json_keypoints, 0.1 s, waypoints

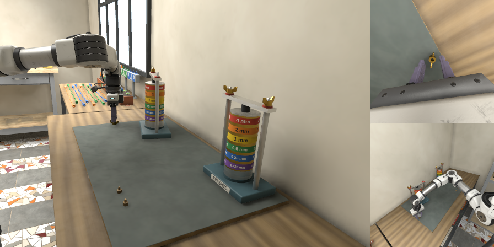R 631 281 902, 0 0 -100, 2 100 0, 37. Base. Camera 698 -916 1264, 21 93 -30, 98 -20 5
{"arm": {"points": [630.9, 281.1, 1022.1, 630.7, 252.6, 902.1, 631.7, 309.5, 902.1]}, "base": [0.0, 0.0, 0.000]}

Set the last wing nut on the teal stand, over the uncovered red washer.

{"arm": {"points": [631.9, 281.5, 1008.6, 631.3, 252.9, 888.7, 631.5, 309.8, 888.6]}, "base": [0.0, 0.3, 0.000]}
